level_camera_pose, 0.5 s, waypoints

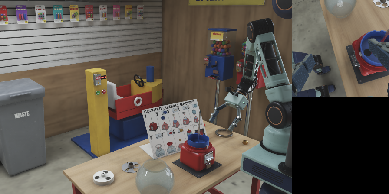R 381 585 1320, -57 73 -37, -56 -1 83, 116. Base. Camera 1604, 0 31 95, 100 0 0
R595646580443573463444499583116 B500500500

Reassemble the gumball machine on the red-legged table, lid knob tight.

R571643563442574467450500586104
